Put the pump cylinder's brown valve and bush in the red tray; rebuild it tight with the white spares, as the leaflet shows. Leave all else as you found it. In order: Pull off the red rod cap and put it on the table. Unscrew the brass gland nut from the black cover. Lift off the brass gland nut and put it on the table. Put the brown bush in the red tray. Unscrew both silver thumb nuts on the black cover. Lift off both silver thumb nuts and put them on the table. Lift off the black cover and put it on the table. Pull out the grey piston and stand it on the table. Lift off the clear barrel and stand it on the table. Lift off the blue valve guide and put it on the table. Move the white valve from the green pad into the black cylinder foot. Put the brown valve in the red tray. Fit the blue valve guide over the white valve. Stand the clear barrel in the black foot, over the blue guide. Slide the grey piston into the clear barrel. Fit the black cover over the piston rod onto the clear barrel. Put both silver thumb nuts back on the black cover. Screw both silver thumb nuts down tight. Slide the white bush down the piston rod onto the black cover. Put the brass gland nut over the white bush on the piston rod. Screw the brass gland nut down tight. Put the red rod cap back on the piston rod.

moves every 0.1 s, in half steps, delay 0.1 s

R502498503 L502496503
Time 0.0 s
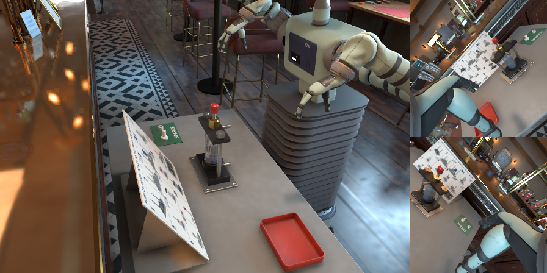C535 R529602547500600500407500464080t513490603i518589604m503590605e527551627 L579611444500600500594500535081t513510603i518411604m503411605e666601447

R502492503 L502490503
R502478503e510476501 L502478503e506474503
R505464504498500501500e518454503 L504464502498500501500e512452505
R506452506e521444504 L505452504e512438505
R505446504e521444504 L506444506e506436503
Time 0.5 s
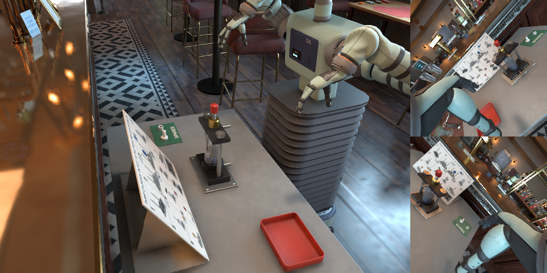C535 R529596547500600500407500464080t513490603i518589604m503590605e529546627 L579606444500600500594500535081t513510603i518411604m503411605e667595447

R502444503e520448502 L503444505e504438502
R499456503e513456502 L499456503e505448501
R497462502e511458498 L498460501e505450501
R498458501e512454500 L498456501e506448503
R501458502e512456500 L501456502e505448501
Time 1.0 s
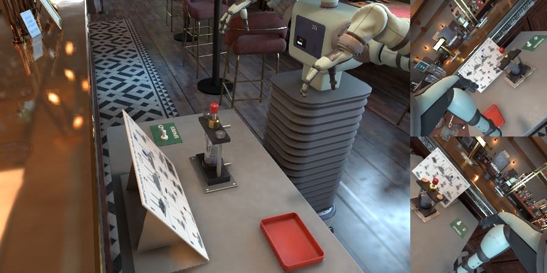C535 R529583547500600500407500464080t513490603i518589604m503590605e534531629 L579593444500600500594500535081t513510603i518411604m503411605e669579448

R502460503e509458499 L502460503e504452502
R502462503e509458499 L502460503e504454502
R499464503e508460498 L499464503e504454502
R498474504e503464498 L499474503e504462502
R498488504500500500500e501478497
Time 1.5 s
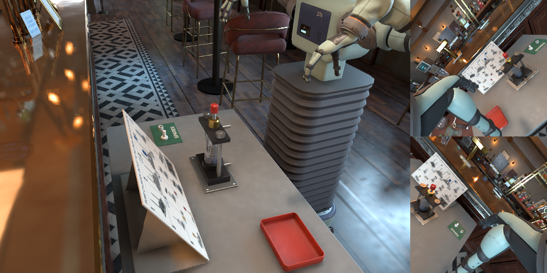C535 R529573547500600500407500464080t513490603i518589604m503590605e537519629 L579583444500600500594500535081t513510603i518411604m503411605e670565448

L499496503500500500500
R501500502
hold
L502494503
hold
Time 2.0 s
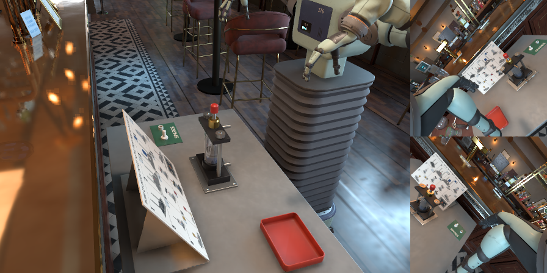C535 R529573547500600500407500464080t513490603i518589604m503590605e537517628 L578583444500600500594500535081t513510603i518411604m503411605e670563449

B502505500
B506515499
B510526497
B513535496
B517544496
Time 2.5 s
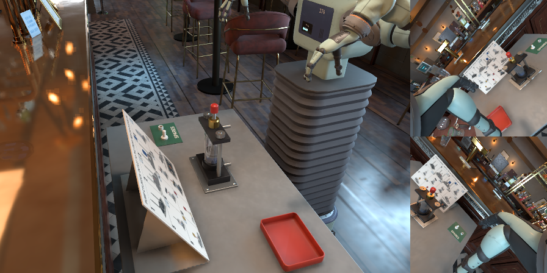C535 R528573541500600499406500465080t513490603i518589604m503590605e537517622 L578581438500600499594500535081t513510603i518411604m503411605e669563442

B520552496
B522556495
B523558494
R501496506 B523559494
B522557495
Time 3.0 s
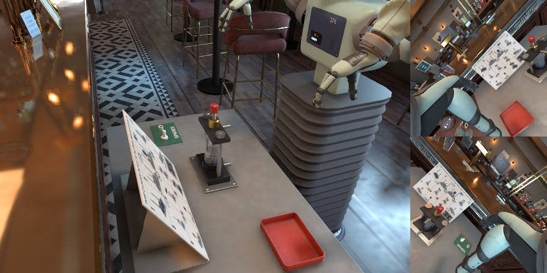C535 R527573508500600500406500467080t513490603i518589604m503590605e538517593 L574583404500600500594500533081t513510603i518411604m503411605e666563410

B520553496
B518547496
B515539496
B511529497
B507518498
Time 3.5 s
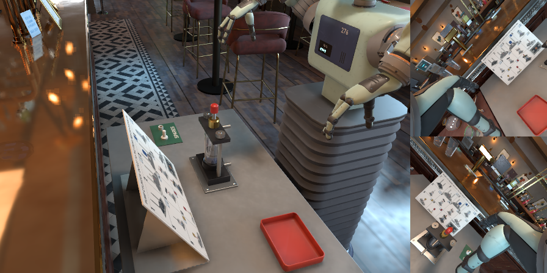C535 R526573481500600501405500468080t513490603i518589604m503590605e538517566 L571583377500600500595500531081t513510603i518411604m503411605e663562380

B503508499
hold
hold
hold
hold
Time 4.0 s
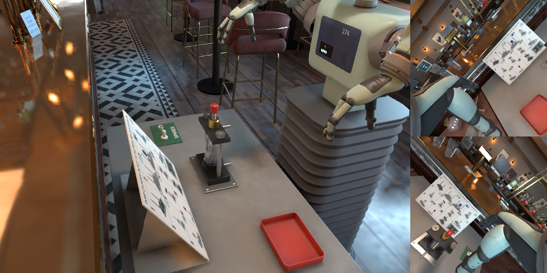C535 R526573481500600500405500468080t513490603i518589604m503590605e538517561 L571582376500600499595500531081t513510603i518411604m503411605e663562375

hold
hold
hold
hold
hold
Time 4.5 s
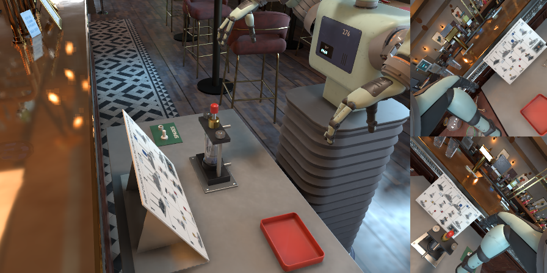C535 R526573479500600500405500468080t513490603i518589604m503590605e538517561 L571583374500600500595500531081t513510603i518411604m503411605e663563375

L502496503
Li501500500m501500500
Li502500500
Lm502500500
hold
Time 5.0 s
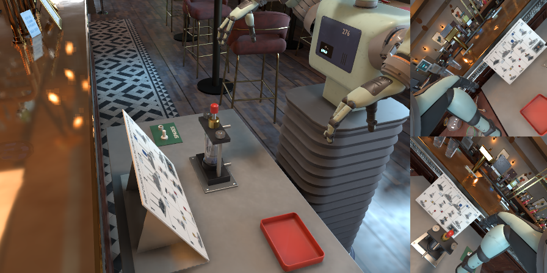C535 R526573479500600500405500468080t513490603i518589604m503590605e538517561 L571582374500600500595500531081t513510603i519411604m504411605e663563375

hold
hold
hold
hold
hold
Ri501500500m501500500
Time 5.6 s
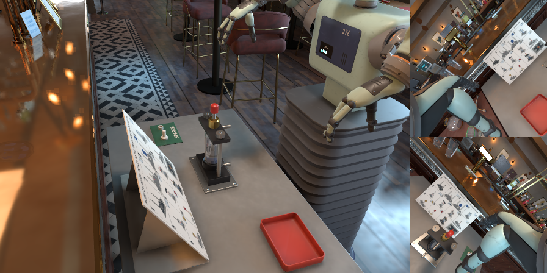C535 R526573479500600500405500468080t513490603i518589604m503590605e538517561 L571582374500600500595500531081t513510603i520411604m506411605e663563375

Ri502500500
R502498503m502500500
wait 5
L501498502500502500500
L498504501502504499500e496508498
L494512501504510500500e492522495
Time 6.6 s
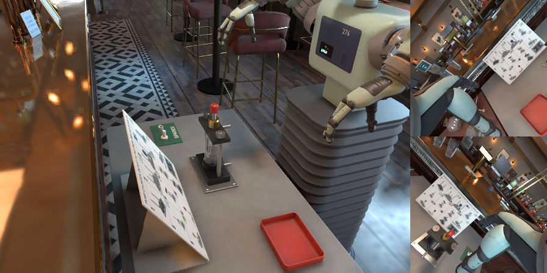C535 R526573479500600500405500468080t513490603i520589604m506590605e538517561 L571583374500600500595500530081t513510603i520411604m506411605e663563375

L490520503507516500500e487530494
L482528506509522499500e478542490
L472534512512530500500e464546491
L460540523513538502500e452552489
L448540538511544503500e436552489
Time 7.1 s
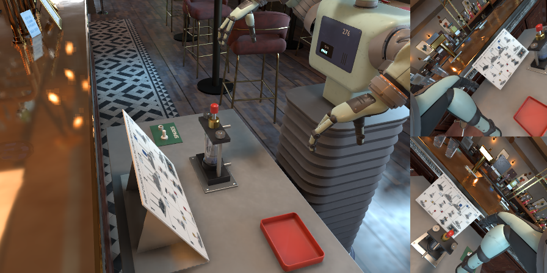C535 R526573479500600500405500468080t513490603i520589604m506590605e538517561 L565591376502600509600497509081t513510603i520411604m506411605e657571373

L436536554508552505500
L427532569506558506500
L421526583504562507500e404530498
L422518592501564509500e400514503
L429510595497562511500e403502508
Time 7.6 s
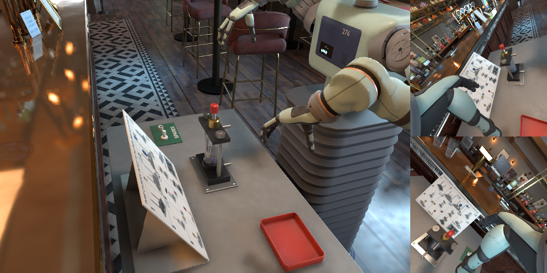C535 R526573479500600500405500468080t513490603i520589604m506590605e538516561 L546601393505599513590501457081t513510603i520411604m506411605e635582371

L437504595493558511500e406492514
L449498588492554510500e411484518
L460496577491546508500e425480519
L469496562491538508500e438476518
L478494545492528507500e455478515
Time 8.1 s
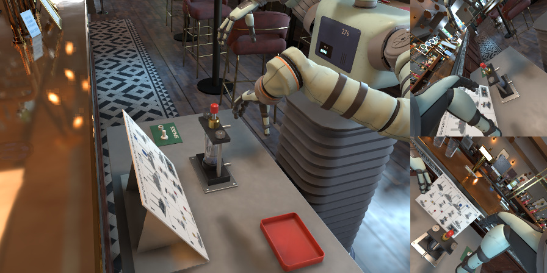C535 R526573479500600500405500468080t513490603i520589604m506590605e538516561 L530603416502600504557502418081t513510603i520411604m506411605e609579374

L488494530495518503500e471486510
L496494516497508502500
L500496504
hold
hold
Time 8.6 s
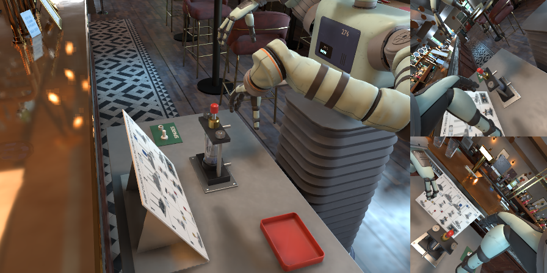C535 R526573479500600500405500468080t513490603i520589604m506590605e538517561 L527602421500600500547500412081t513510603i520411604m506411605e602575376

hold
hold
hold
L503494505
hold
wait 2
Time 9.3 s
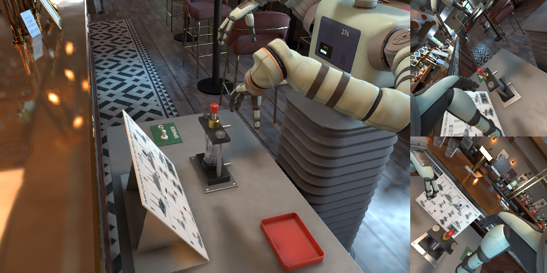C535 R526573479500600500405500468080t513490603i520589604m506590605e538517561 L527602421500600500547500412081t513510603i520411604m506411605e603575376

hold
R506502499497502495500
R516508491489504485500e495506499
R527512482483506475500e493508500
R537516476478510467500e488514500
R548516467472516456500e486518499
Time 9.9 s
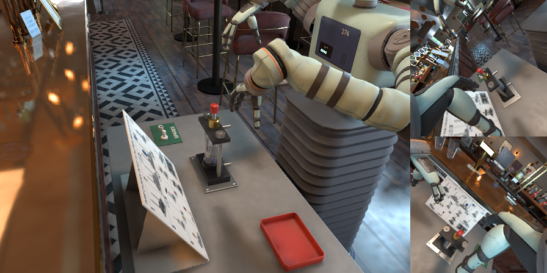C535 R530575476514599491405511472080t513490603i520589604m506590605e537518560 L527602421500600500547500412081t513510603i520411604m506411605e603575376

R557512459465522444500e484522500
R565504453461528430500e481528504
R569488448459536418500e480532505
R566470443456546405500e478536506
R554452438458556393500e477538504
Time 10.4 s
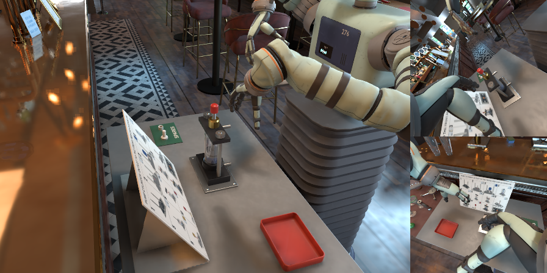C535 R549575461559564451422561485080t513490603i520589604m506590605e533523560 L527602421500600500547500412081t513510603i520411604m506411605e603575376

R535434438460564380500e477542504
R505420441464570368500e476548507
R470414448468574359500e476552507
R433420458472578350500e476554507
R402438472475578343500
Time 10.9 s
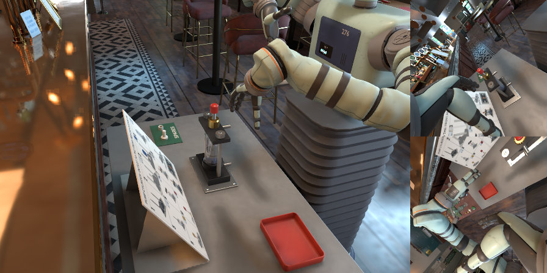C535 R549553442528473408520596479080t513490603i520589604m506590605e528533561 L527602421500600500547500412081t513510603i520411604m506411605e603575376

R381466487477576339500
R371496502478574341500
R374526514479574345500
R390554525479574350500
R411578534481572358500
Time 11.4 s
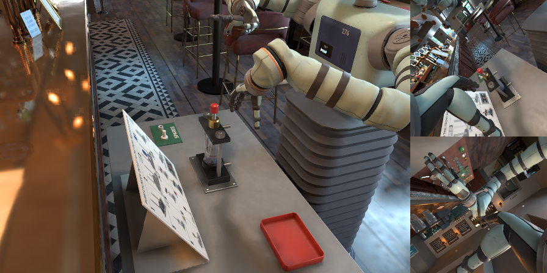C535 R512552441426499433567498426080t513490603i520589604m506590605e523546561 L527602421500600500547500412081t513510603i520411604m506411605e603575376

R434594541485570367500e491542489
R457600546490568381500
R482598548494566395500
R502594550499564408500e496532486
R515584549503558419500e497530488
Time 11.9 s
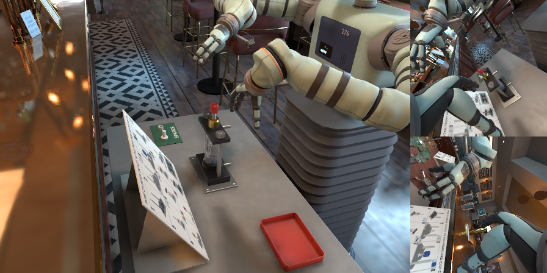C535 R500581454445580476476457413080t513490603i520589604m506590605e521558559 L527602421500600500547500412081t513510603i520411604m506411605e603575376

R522570545506550431500e498526489
R526558540509544444500e498524489
R527546535510536454500e499520494
R524532530509528464500e500514496
R519520521506520475500e500510493
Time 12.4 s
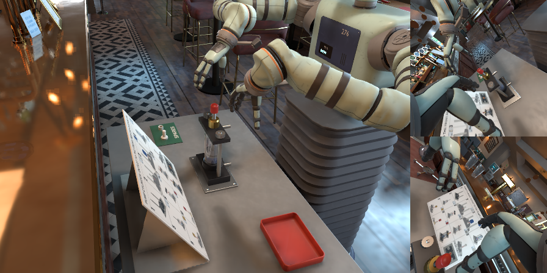C535 R507600465491599496427491432080t513490603i520589604m506590605e520565557 L527602421500600500547500412081t513510603i520411604m506411605e603575376

R514512515505512485500e500508496
R508504509503506494500
hold
hold
hold
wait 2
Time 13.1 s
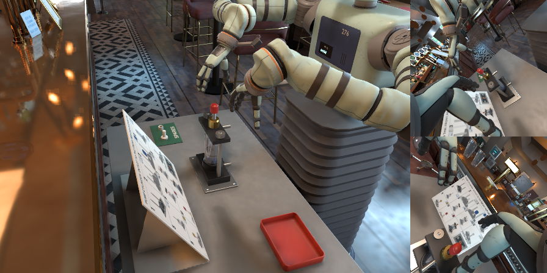C535 R509602467500600500421500439080t513490603i520589604m506590605e520566556 L527602421500600500547500412081t513510603i520411604m506411605e603575376

R503496505
R503494505
hold
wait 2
R504518502t500504501i500492501m500495500
R504538502t500510501i500487501m500489500
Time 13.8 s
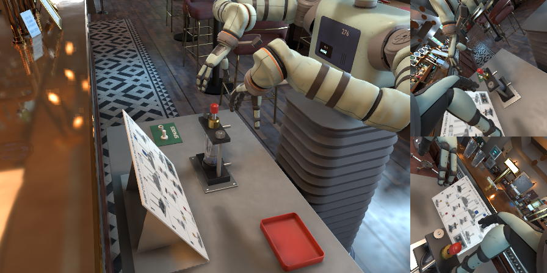C535 R510602468500600500421500438080t513490603i520589604m506590605e520566557 L527602421500600500547500412081t513510603i520411604m506411605e603575376

R502550503t500511501i500486501m500488500
R502556503t500513500i500489500m500488500
R502548503t500511500i500489500m500488500
R502538503t500512500i500491500m500488500
R504530502t500506500i500496500m500495500
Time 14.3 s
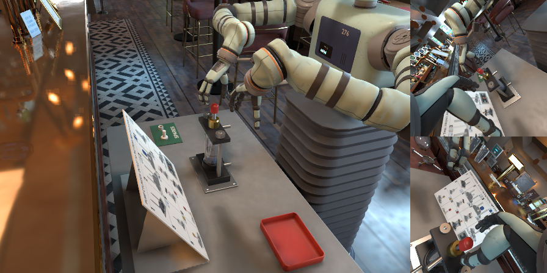C535 R510615468500600500421500438054t513505605i520570606m505573605e521574557 L527602421500600500547500412081t513510603i520411604m506411605e603575376

R502524503t500504500i500497500m500495500
R502516503t500499500i500499500m500499500
R501506502t501514498i500492499m500492498
R501502502t500501500i500499500m500499500
Rt500511498i500495499m500494499
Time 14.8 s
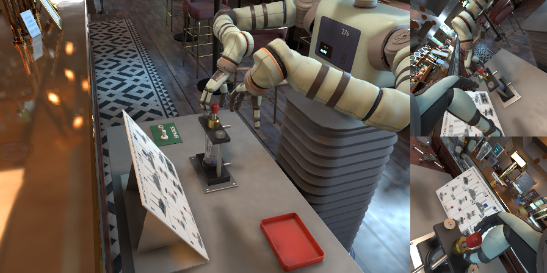C535 R510622468500600500421500438038t513513604i520564605m505565605e521579557 L527602421500600500547500412081t513510603i520411604m506411605e603575376

Rt499496501i500503500m500502501
hold
Rt500495501
hold
Rt500504500i500497500m500497500
Rt500507500i500495500m500495500
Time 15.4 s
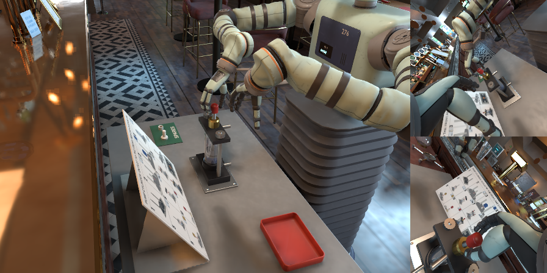C535 R510622468500600500421500438037t513514605i520564605m505564605e521579557 L527602421500600500547500412081t513510603i520411604m506411605e603575376

Rm500495500
Rt500506500i500496500m500495500
Rt500505500i500496500m500495500
Rt500505500i500496500m500495500
Rt500500499i500496500m500495500
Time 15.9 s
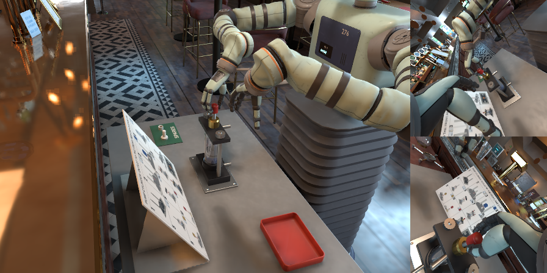C535 R510622468500600500421500438021t513523605i520557605m505557606e521579557 L527602421500600500547500412081t513510603i520411604m506411605e603575376

Ri500496500m500500499
Rt500506499i500499500m500497499
Rt501517496i499496499m500494498
Rt502525492i499492497m499490496
Rt501519494i499492497m499491496
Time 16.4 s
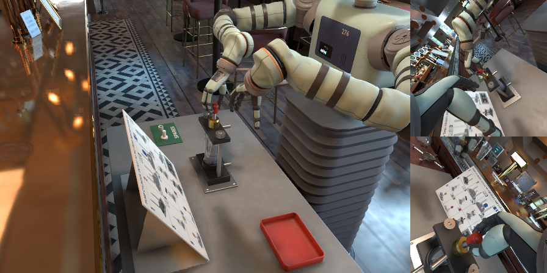C535 R510622468500600500421500438018t513525605i520555605m506555606e521579557 L527602421500600500547500412081t513510603i520411604m506411605e603575376

hold
hold
R502474503 Lt500495501i500508501m500506500
R502450503 Lt500489501i500514501m500511500
R503438501 Lt500488501i500514501m500512500
R503434501t502520493i499491497m500490496 Lt500488500i500511500m500512500
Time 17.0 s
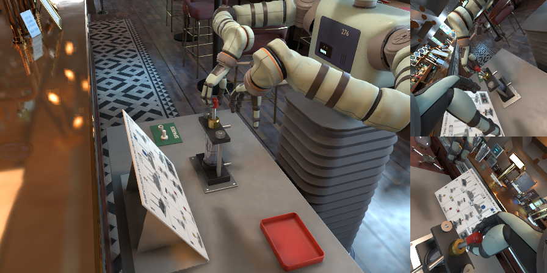C535 R510616468500600500421500438017t513525604i520555605m505555605e521576557 L527602421500600500547500412071t513503605i520422606m506418605e603575376

R502438503t502522492i498490497m500489496 Lt500489500i500504500m500511500
R502446503t502524490i498489496m500488495 Lt500495500i500504500m500505500
R501458502 Lt500499500i501500500m500501500
R501470502t502524491 Lt501485499i500508500m500506499
R502474503 Lt500499500i500501500m500502500
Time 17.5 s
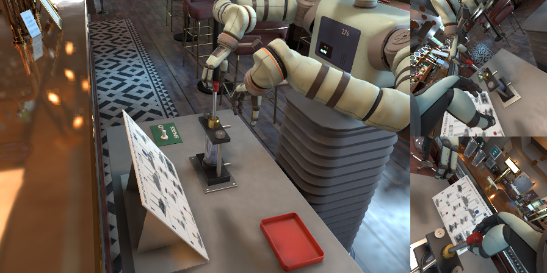C535 R510602468500600500421500439016t513526604i520555605m505555605e520566557 L527602421500600500547500412051t513493605i520429606m505429605e603575376

R502472503 L501498506500504500500t501484498i499508499m500509499
R504466502 L495500526500516500500t499505500i500498500m500499501
R500462504t502520492i499490497m500489495 L484502549500532500500m500498500
R494472517t501517495i499492498m500491497 L476506570500548500500
R488490530 L470508587500560500500t500504500
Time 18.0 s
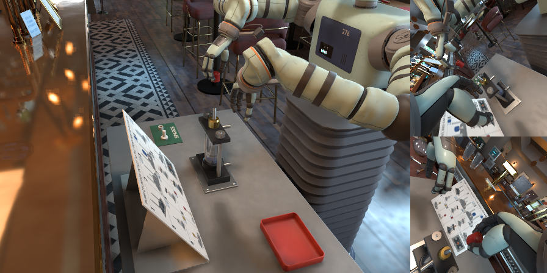C535 R510594468500600500421500438017t513526604i520555605m505555605e520561557 L525603428500600500531500405043t513488604i520432606m506432605e597576379

R484526540 L467508594500564500500
R481558546t502517494 L468510595499566503500
R481576551 L470512594499566503500
R480582553 L470514592498566501500
R480584553 L474530585498566501500
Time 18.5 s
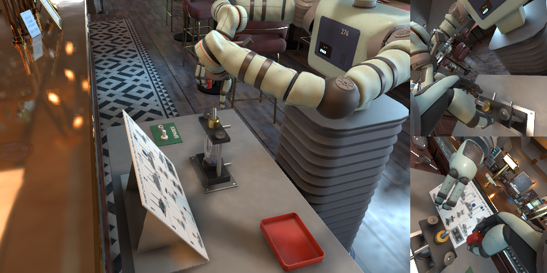C535 R504608479500600500421500438017t513526605i520555605m505555606e521568567 L515607453501600500469500405047t513490604i520431606m506431605e573577401

R479586554 L476548574501564502500
R478586553 L483566554501558502500
R479586552 L491576533499548503500
R478586550 L499568514499532503500
R481586546 L504554502498516501500
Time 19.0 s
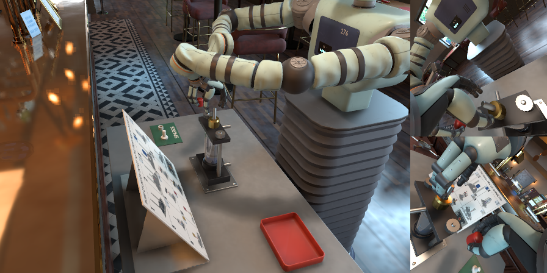C535 R497633494500600500421500438017t513526604i520555605m505555606e526583582 L510624469501600501424501435047t513490604i520431606m506431605e559579432

R484590540t501518494i498491497m500490496 L504542495498506501500
R487594533t501516494 L504532495
R491598524t502519493i499490497m500489495 L503520498
R495600515t502521492i499489497m500488495 L503506498
R500602507501500502500t502524491i499488497m500487495
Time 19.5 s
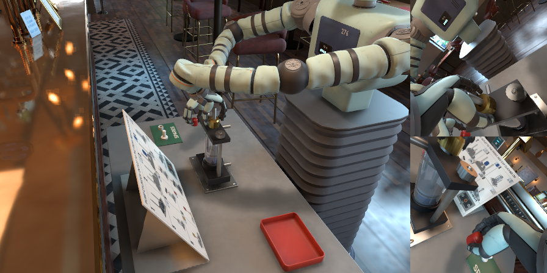C535 R493660504501600500421500438017t513525604i520555605m505555605e533597588 L509634468501600500421501439047t513490604i520431606m506431605e559583440

R503600501 L506498499
R503582498
R503562498t503524491i497489496
R502540499
R502522499
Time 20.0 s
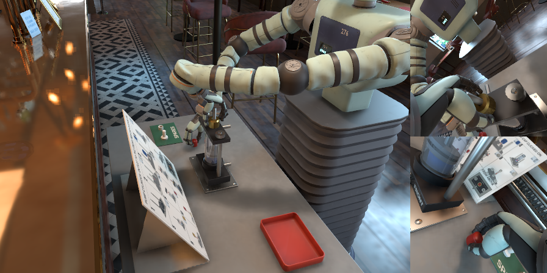C535 R493683505500600500421501438017t512525604i520554605m506555606e538610583 L510634468501600500421501439047t513490604i520431606m506431605e559583440

R502506496t503521492i499490496m499489495
Rt503517494i499492497m499491496
Rt503520493i499491497m499490495
R502498499t503518494i498493498m499491496
Rm499491497 L503496498
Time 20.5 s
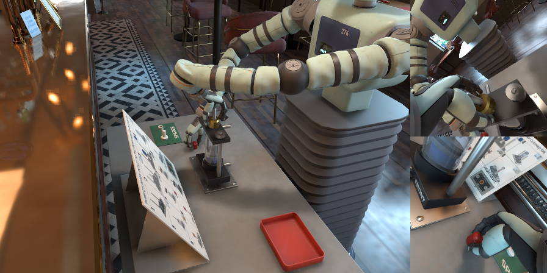C535 R493685505500600500421500438017t513525605i520554605m506555605e539612582 L510634468501600500421501438047t513490604i520431606m506431605e559583440

Rt502519494i499492498
Rt501510498i500496499m500495499 Lt500494500i500505500m500505500
Rt499500500i500499500m501500500
Rt500499500i500501500m501501500 L505498497i500505500m500505500
Rt500498500i500501500m500502500 L504498495t500496500i500506500m500505500
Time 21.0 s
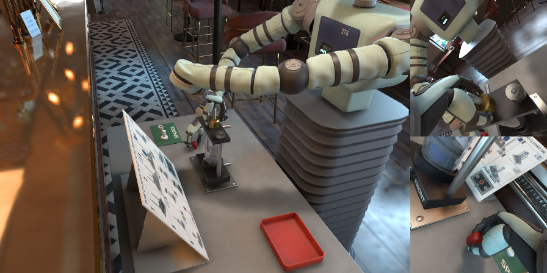C535 R492685505500600500421500438019t513523605i520555605m506555606e539612582 L510634468501600500421501438038t513486604i520435606m505435605e559583440

Rt500498500i500502500m500502500 L504496495499498503500t500496500i500506500m500505500
Rt500498500i500503500m500503500 Lt500496500i500506500m500505500
Rt500491500i500509500m500508500 L505496497500498500500t500501500i500501499m500505500
Rt500492500 Lt500496500i500505499m500502500
R502486499i500505500 L503498498500498500500t501485497i499509498m500505498
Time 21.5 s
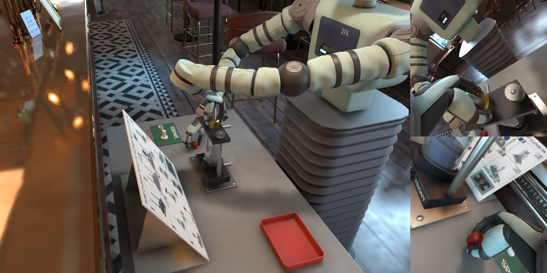C535 R493685505500600500421500438031t513518605i520562605m506562606e539612582 L510634468500600500422500437032t513484605i520439606m505441605e559584438

R502466499 L503498498500496500500t502479495i499511498m500507497
R502450499 L503496498500472500500
R503440501500502500500 L505496497500432500500t502480495i498513497m499509497
R506428510500504500500e486460524 L505496497500406500500t503479494
R507416524500506500500 L505496497501398502500t504477493i498514497m499511497
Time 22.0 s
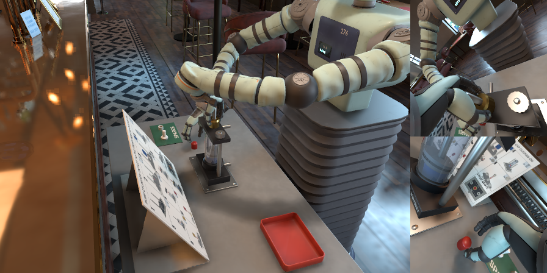C535 R492674505500600500421500439038t513514605i520565605m506565606e537608585 L509634468500600499448499414028t511482604i521441606m505441605e562587428

R507412540500506500500 L505496497501396502500t505474492i498515496m500512496
R506414550499506498500 L504498500503394501500t505473491i498516496
R508416553501508497500 L504498500503396501500i498516495
R508416553502510499500 L506498499501396502500
R508416553502508499500 L506498499501396502500
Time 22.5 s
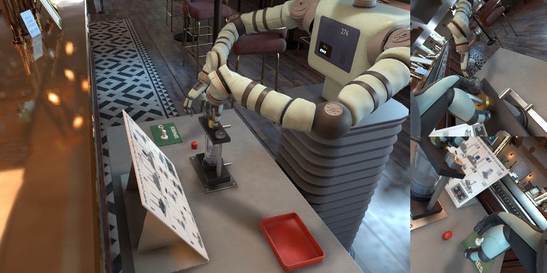C535 R494651517500600500417500445038t513514605i520565605m506565606e537593598 L509634468501600499544498410027t511481604i521441606m505442605e575595405

R508416553502508499500 L506498499501398502500
R508414553500508500500 L505498501501396502500
R508416553499508498500 L505498501501396502500t507473491i497516495m499513495e486512527
R506428545499506498500 L505496501500396500500
R506446534502506499500 L505498501500396500500
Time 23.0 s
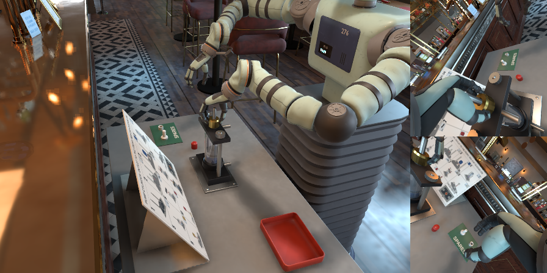C535 R495629532500600500413499451038t513514605i520565605m506565606e543575611 L510634467501600500599499487027t511481604i521441606m505441605e577594402

R506466522 L504498502498394501500
R502482508 L504496502498394501500
L504496502498420501500
L501496502498464501500
L503496501498490501500
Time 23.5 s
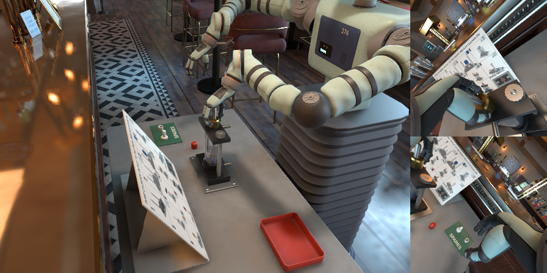C535 R495623536500600500412500453038t513514605i520565605m506565606e546568614 L510634468500600501575499566027t512481604i521441606m504442605e568596419

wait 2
R503498501
Lt503486497i498509498m500506498
L503496501500502500500t501500500i500501500m500501500
L503496501500504500500t500501500i500499500m500499500
L503498501500504500500t500501500i500498500m500499500
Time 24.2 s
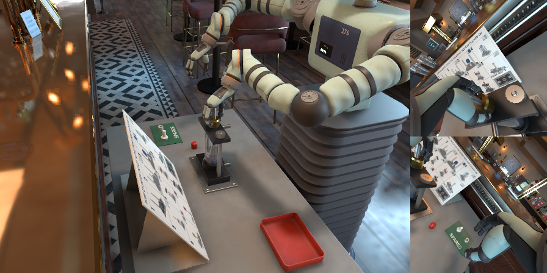C535 R496623536500600500412500453038t513514605i520565605m506565606e546568614 L510634467500600500575500567029t512482605i521440606m504441605e567595420

L503498501500526500500t500501500i500498500m500498500
L503498501500568500500t500502500i500498500m500498500
L503496498500596500500t501508500i500493500m500491500
L505496497500602500500t501506500i499495500m501491500
L505498497502604499500m501494500
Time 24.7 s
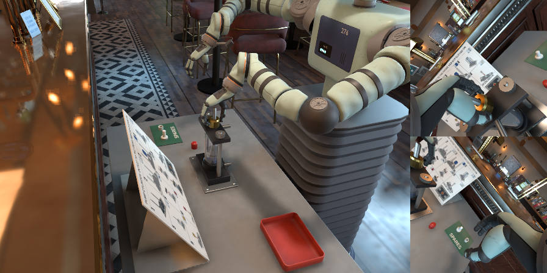C535 R495623536500600500412500453038t513514605i520565605m506565606e546568614 L510634468501600500596500527037t512486605i521436606m504436605e572596411

L501496497503604501500m501500500
L501496497503606501500
L501498497502604499500
L501496497503604501500t500499500
L502496499503604501500
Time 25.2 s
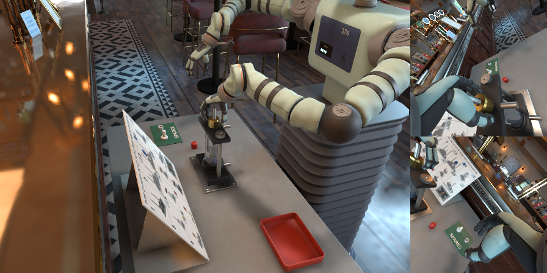C535 R496623536500600500412500453038t513514605i520565605m506565606e546568614 L510634468501600498575498434045t513490605i520433606m505432605e578593400

L502496499502604499500
L503496501501604497500
L503496501502604499500
L503496501502604499500
L504496502499604498500
